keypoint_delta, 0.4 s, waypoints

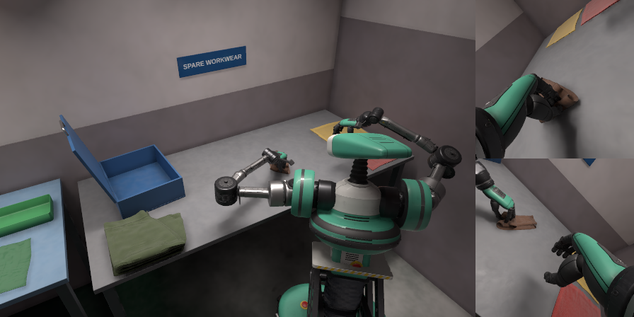R 491 800 1375, -14 98 16, -65 -21 73, 48, tips 15 15 125, 21 79 126, 4 78 126, -13 79 121, -27 81 109. L 199 978 1382, 8 97 23, -47 24 -85, 6, tips 15 -34 125, 21 -55 126, 4 -56 126, -12 -54 122, -27 -55 109. Base. Camera 1003, -2 55 84, 100 4 0

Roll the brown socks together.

R500500501496499503502501496t500500500m500500500r500500500l500500500 L501503501502499506496502495t501483495i499513496m501507498r500506499l500505500 B500500500
